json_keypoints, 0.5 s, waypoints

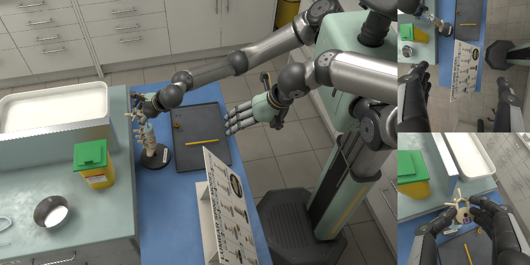R 752 -151 315, 57 -42 -71, -26 -91 33, 23, tips 0 -22 145, 23 19 145, 0 19 145, -23 25 147. L 393 147 541, 25 -26 -93, -97 -4 -25, 126, tips 0 76 145, 23 -74 147, 0 -74 147, -23 -74 147. Base. Camera 572 718 1274, -3 -61 -79, -99 10 -4
{"right": {"points": [683.3, -100.6, 399.7, 757.3, -131.7, 308.1, 746.2, -170.5, 322.2], "thumb": [0.0, -21.9, 144.6], "index": [23.0, 18.9, 145.5], "middle": [0.0, 18.5, 145.4], "ring": [-23.0, 25.3, 146.9]}, "left": {"points": [362.9, 177.6, 653.2, 322.6, 144.0, 522.8, 463.9, 149.7, 559.5], "thumb": [0.0, 75.8, 144.9], "index": [23.0, -74.1, 146.5], "middle": [0.0, -74.1, 146.5], "ring": [-23.0, -74.1, 146.5]}, "base": [0.0, 0.0, 0.000]}

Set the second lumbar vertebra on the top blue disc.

{"right": {"points": [670.6, -87.8, 384.0, 742.7, -126.2, 295.0, 735.3, -151.4, 304.2], "thumb": [0.0, -16.6, 143.1], "index": [23.0, 19.3, 145.4], "middle": [0.0, 18.7, 145.4], "ring": [-23.0, 17.2, 144.8]}, "left": {"points": [363.2, 177.6, 653.0, 323.0, 144.0, 522.7, 464.2, 149.7, 559.5]}, "base": [0.4, 0.7, 0.000]}
